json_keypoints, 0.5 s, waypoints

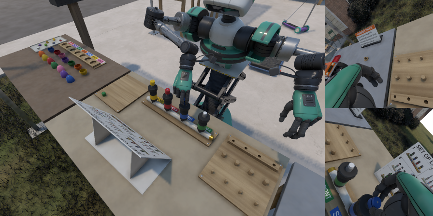R 533 74 168, 2 -2 -100, 88 47 0, 18, tips 16 28 125, 24 62 125, 6 61 126, -10 41 60, -22 40 55. L 458 455 218, 0 0 -100, -81 -58 0, 51, tips 15 -14 124, 24 -79 125, 7 -79 126, -10 -40 66, -21 -39 59. Base. Camera 991 375 699, -48 -48 -73, -67 74 -3
{"right": {"points": [531.3, 76.8, 288.4, 516.2, 65.4, 168.4, 550.0, 83.4, 168.5], "thumb": [16.3, 28.4, 124.6], "index": [24.2, 62.3, 125.1], "middle": [5.7, 60.8, 125.6], "ring": [-9.9, 41.2, 59.9], "little": [-21.7, 40.1, 54.6]}, "left": {"points": [458.5, 455.4, 338.4, 429.7, 434.3, 218.5, 487.0, 475.5, 218.3], "thumb": [15.3, -13.7, 124.4], "index": [23.9, -79.2, 125.4], "middle": [6.8, -79.3, 125.7], "ring": [-10.0, -40.0, 66.1], "little": [-21.5, -39.1, 59.3]}, "base": [0.0, 0.0, 0.000]}

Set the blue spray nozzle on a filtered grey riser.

{"right": {"points": [531.6, 76.9, 287.1, 514.8, 64.6, 167.0, 552.0, 84.4, 167.2], "thumb": [16.1, 25.7, 124.5], "index": [24.2, 64.6, 125.2], "middle": [6.3, 63.2, 125.6], "ring": [-10.0, 41.7, 60.3], "little": [-21.1, 40.2, 55.5]}, "left": {"points": [458.7, 455.2, 338.3, 429.8, 434.1, 218.4, 487.3, 475.4, 218.2], "thumb": [15.4, -13.3, 124.6], "index": [23.9, -79.8, 125.5], "middle": [6.8, -79.5, 125.8], "ring": [-10.0, -40.0, 66.3], "little": [-21.2, -39.1, 59.4]}}
